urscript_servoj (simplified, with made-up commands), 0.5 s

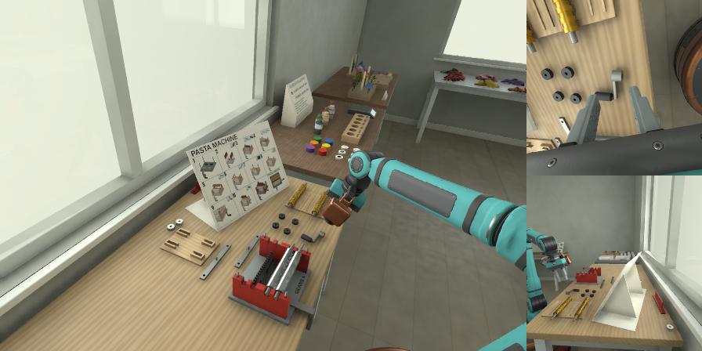R joints 39 -17 116 12 68 -131, 452 -260 105, 29 1 -96, -96 2 -29, 38. Base. Camera 358 576 740, 34 -78 -53, -90 -43 6
servoj([0.6753, -0.2979, 2.0274, 0.2018, 1.1920, -2.2858])
rq_move(167)
set_base([0.000, 0.000, 0.0000])

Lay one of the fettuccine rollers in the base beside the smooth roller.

servoj([0.7165, -0.1047, 1.8641, 0.0892, 1.2850, -2.2882])
rq_move(166)
set_base([0.000, 0.000, -0.0001])
